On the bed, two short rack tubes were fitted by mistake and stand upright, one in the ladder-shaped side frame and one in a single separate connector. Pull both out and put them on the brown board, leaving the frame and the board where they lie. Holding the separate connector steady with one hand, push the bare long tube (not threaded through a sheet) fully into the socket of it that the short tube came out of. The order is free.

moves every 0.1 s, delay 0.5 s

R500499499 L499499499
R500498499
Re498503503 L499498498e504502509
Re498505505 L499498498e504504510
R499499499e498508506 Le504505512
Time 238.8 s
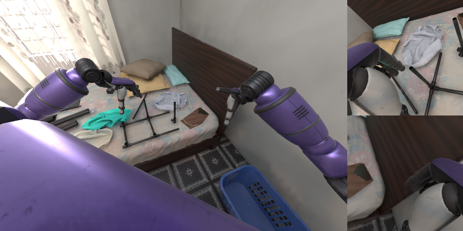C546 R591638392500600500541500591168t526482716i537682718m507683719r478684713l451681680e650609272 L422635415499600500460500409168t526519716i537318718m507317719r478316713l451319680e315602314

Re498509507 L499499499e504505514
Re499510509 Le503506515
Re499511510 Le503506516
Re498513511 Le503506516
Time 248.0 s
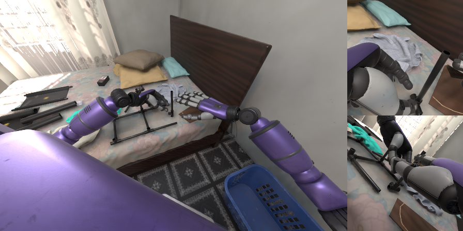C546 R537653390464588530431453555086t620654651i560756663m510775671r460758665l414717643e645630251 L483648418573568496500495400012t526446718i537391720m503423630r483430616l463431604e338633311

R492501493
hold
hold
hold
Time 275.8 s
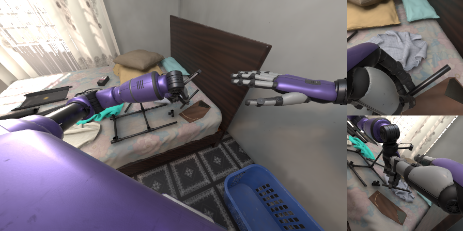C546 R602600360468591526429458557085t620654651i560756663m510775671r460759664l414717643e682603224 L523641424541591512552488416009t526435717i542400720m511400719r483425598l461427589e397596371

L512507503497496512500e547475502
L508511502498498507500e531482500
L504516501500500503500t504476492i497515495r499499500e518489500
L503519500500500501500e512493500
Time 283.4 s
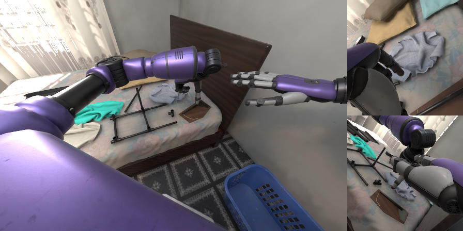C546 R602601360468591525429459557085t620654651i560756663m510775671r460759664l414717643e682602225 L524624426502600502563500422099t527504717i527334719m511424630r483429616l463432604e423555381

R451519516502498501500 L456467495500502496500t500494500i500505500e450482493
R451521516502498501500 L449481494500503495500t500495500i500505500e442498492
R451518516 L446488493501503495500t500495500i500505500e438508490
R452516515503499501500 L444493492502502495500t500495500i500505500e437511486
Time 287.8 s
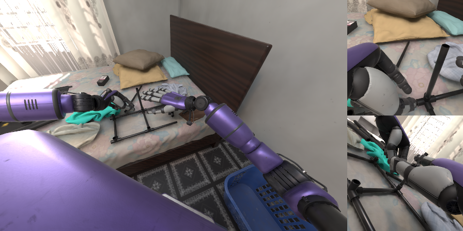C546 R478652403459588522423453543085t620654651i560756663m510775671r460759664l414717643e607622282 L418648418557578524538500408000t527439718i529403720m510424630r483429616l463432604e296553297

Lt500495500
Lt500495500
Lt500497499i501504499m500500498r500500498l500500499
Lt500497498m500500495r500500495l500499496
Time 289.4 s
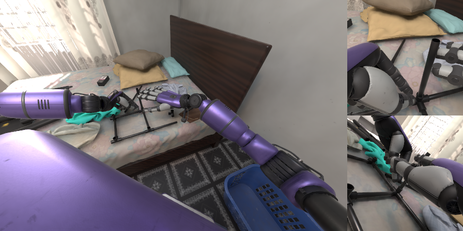C546 R468653409459589521422454543085t620654651i560756663m510775671r460759664l414717643e601610291 L427653422558578524538500407000t527431718i529408720m511423620r483428606l462430596e301554311

R482497507e480488508 L498511498t500494498i501507498m500500501
R485499505e482490507 L498515498m500500502r500500501l501501501
R488499504e484495505 Lm500501503r500500502l501501502
R489499503e484499503 L499514497r500500502
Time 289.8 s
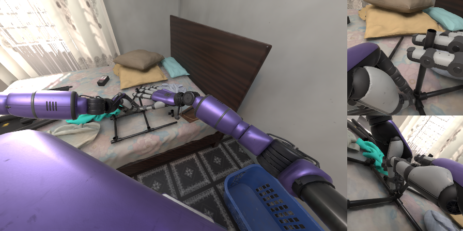C546 R460653413459589521422454543085t620654651i560756663m510775671r460759664l414717643e595601297 L428658422557579524538500408000t527431718i529409720m511423619r482428606l462430596e303554314

R490499503e484500502
R490499503e483500502 Lm500500501r500500501
R489499503
R490498504i500500499
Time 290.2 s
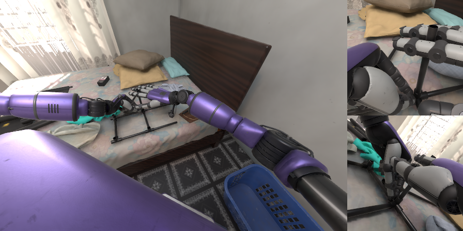C546 R453653417459589521422454543085t620654651i560756663m510775671r460759664l414717643e589595301 L428659423558578525538501408000t527433718i530411720m511423621r482428607l462430597e303555314

hold
R497498500
hold
Ri499500501m502500500
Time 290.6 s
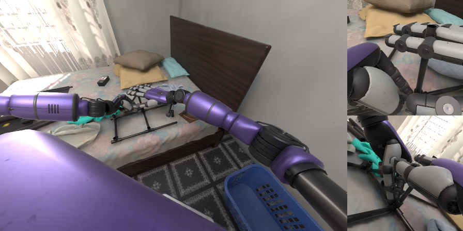C546 R448653419458588522423453543085t620654651i560756663m509775671r460759664l414717643e584592302 L428659423558578525538501408000t528433718i530411720m511424622r483429609l463430598e303554314

Ri499499502m501500501
Rt499503498i498499502
Rt494512491i494498503m500498502r501499501l501500501
Rt486520484i494498503m500496505r504498503l505500502
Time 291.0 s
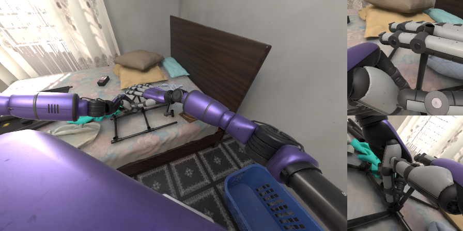C546 R446653420458588522423453543085t620654651i561755663m509775671r460759664l414717643e582592302 L428659423558578525538501408000t528433718i530411720m511424623r483429609l463430598e303554314

Rt482521484i494497504m499496505r507496505l511499504
Rt485514490i494497504m500497504r507496505l513499505
Rt489508496m501498502l510498504
R500500499i495499501m502498502r502499501l505498502 Lt499493498
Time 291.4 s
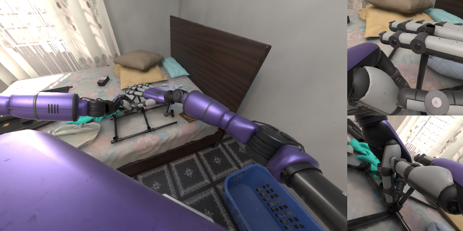C546 R446653420458588523423452543083t620655650i560755664m509775671r460759664l414717643e583592302 L428659423558578525538501408000t528433718i530411720m511424623r483429609l463430598e303554314

Rt498500501i494488512m502494506r501499501 Lt499494498i500504499
Rt501498502i492460523m503469523r502484514l501496503 Lt499493498l501500501
Rt514492502i488415522m503433527r504447528l504475514
Rt511492503i489413502m504397512r506415520l510440516 Lt499493498
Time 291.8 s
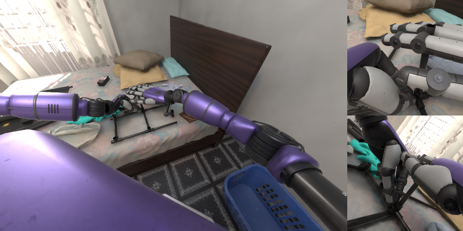C546 R446653420458588523423452543055t601679633i555751669m505770676r468754670l427717647e583592302 L428659423558578525538501408000t528433718i530411720m511424623r483429609l463430598e303554314

Rt510492502i493445493m503418494r506413500l512423501 Lt499494498i500502499
Rt507494502i496477491m503455489r503444488l508444488
Rt505497501i496487495m503483493r501475491l503474489 Li500501499
Rt502497503i496488495m503490496r500491496l501492495 Lt499493497
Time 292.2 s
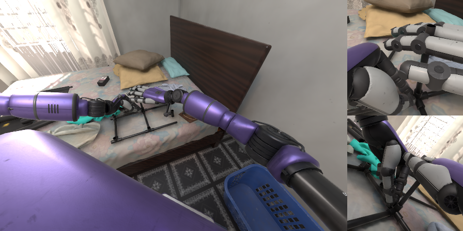C546 R446652420458588523423452543028t598679634i550720690m505747695r470742680l431707659e583592302 L428659423558578525538501408000t527433718i530412719m511424623r483429609l463431599e303554314

Ri496491497l500497498 L500514496
Rt499499502m503495498 L500516496t499492498
Rm503498499 L499518495t499491498i499500500
Ri496497499m504499500 L499519495t499490498i499500500
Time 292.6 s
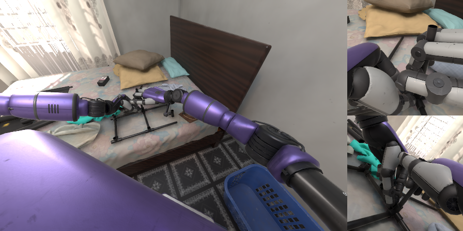C546 R446652420458588523423452543000t612670636i543646686m506651696r477642687l444625662e583592302 L428659424558578525538501408000t527435718i530414719m511424623r483429609l463430599e303554314

Ri495497500m504500501 Li500501500
Rm504501501
Ri495498500m505501502 Li500502499
Ri495498500m505502502 Lt499491498
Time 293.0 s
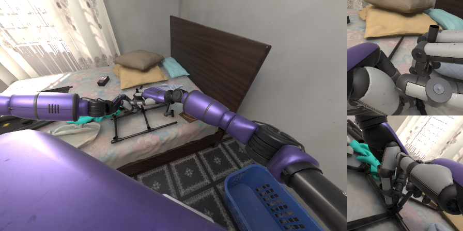C546 R446652420458588523423452542000t613668639i542639682m507643692r477637685l444620659e583593302 L428660424558577525538501408000t528436718i531415718m511424623r483429609l463430599e303554315

Ri494498500 Lt499490498i499504499
R499501500500500500500i494498501m506502501
R498498501501500501500m506502501e494504499
R496495501502501502500i493499500m506503501e495503500
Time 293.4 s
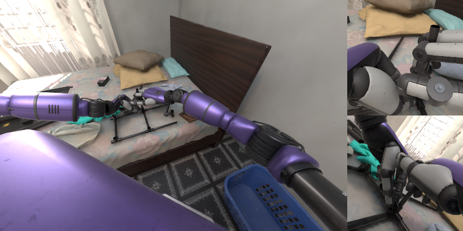C546 R446652420457588523423452542000t613668639i542639682m507644693r477637685l444620659e583593303 L428660424558577525538502408000t528435718i531413719m511424623r483429609l463430599e303555314

R496492501502501503500m507504501e495505498
R496490500502500502500i493501500m507505501
R496487500m507507501
R496485499i493503500m508507501
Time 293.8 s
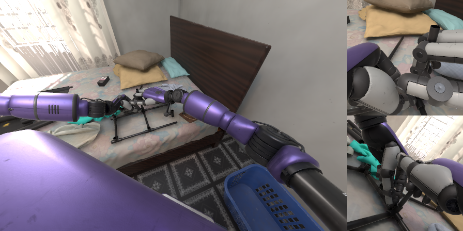C546 R446652420457587523424451542000t613668639i542639683m507644694r477637685l444620659e583593303 L428659424558577525538502408000t528434718i530412719m511424623r483429609l463430599e303555314

R496484499i492503500m508508501
R496482499i492504500m509509501
R496481499m509510500
R496479499i492505500
